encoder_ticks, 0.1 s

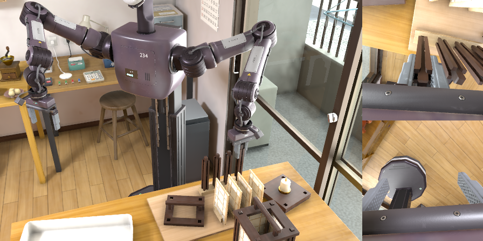R joints -42 134 43 112 -70 25 147, 451 -255 1077, 0 0 -100, 0 -100 0, 110. L joints 59 131 -84 132 -63 3 -34, 174 481 966, 0 0 -100, 80 -60 0, 21. Torso joints 781. Base. Camera 1355 784 1879, -76 -37 -53, -43 90 -1
1570,3570,2538,3326,1252,2336,3723,110,2714,3542,1092,3555,1335,2083,1660,21,781,0,0,2048

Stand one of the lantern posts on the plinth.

1570,3569,2538,3327,1252,2336,3723,110,2714,3601,1158,3551,1289,2156,1631,12,781,0,0,2048
